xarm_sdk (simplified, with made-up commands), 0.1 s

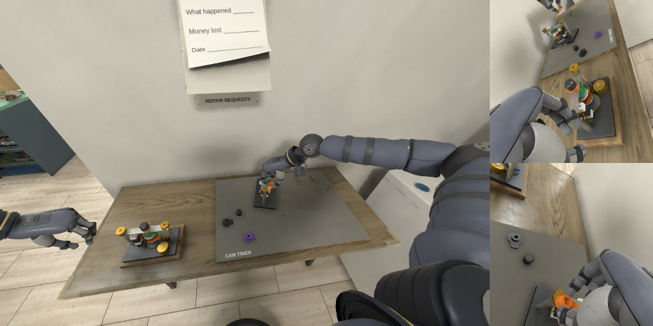R 500 -275 1034, 0 -1 -100, 66 75 -1, 5, tips 16 31 124, 16 59 125, 7 45 63, -10 43 56, -22 42 50. L 483 329 1044, 1 -7 -100, -20 98 -7, 18, tips 15 -30 124, 24 -63 126, 6 -63 125, -10 -40 66, -21 -39 60. Base. Camera 130 -30 1509, 71 -27 -65, -35 -94 0
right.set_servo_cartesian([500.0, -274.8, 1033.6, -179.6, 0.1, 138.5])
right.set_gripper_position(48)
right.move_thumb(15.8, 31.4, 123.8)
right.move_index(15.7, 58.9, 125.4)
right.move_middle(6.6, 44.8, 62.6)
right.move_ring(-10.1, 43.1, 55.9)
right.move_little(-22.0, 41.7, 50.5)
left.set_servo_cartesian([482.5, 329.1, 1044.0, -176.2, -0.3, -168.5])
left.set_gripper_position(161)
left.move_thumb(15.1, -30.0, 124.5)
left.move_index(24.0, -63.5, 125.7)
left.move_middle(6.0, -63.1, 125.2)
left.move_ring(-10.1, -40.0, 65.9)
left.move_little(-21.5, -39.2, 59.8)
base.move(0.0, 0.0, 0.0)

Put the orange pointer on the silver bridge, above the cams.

right.set_servo_cartesian([516.3, -279.9, 1040.9, -179.6, 0.0, 154.1])
right.set_gripper_position(0)
right.move_thumb(17.0, 44.5, 119.8)
right.move_index(17.6, 45.1, 120.5)
right.move_middle(6.5, 44.9, 63.1)
right.move_ring(-10.3, 43.3, 55.8)
right.move_little(-21.6, 41.7, 50.4)
left.set_servo_cartesian([482.5, 329.3, 1044.1, -176.2, -0.4, -168.5])
left.set_gripper_position(162)
left.move_thumb(15.2, -30.0, 124.5)
left.move_index(24.0, -63.8, 125.7)
left.move_middle(6.0, -63.7, 125.2)
left.move_ring(-10.1, -40.1, 66.0)
left.move_little(-21.3, -39.2, 59.8)
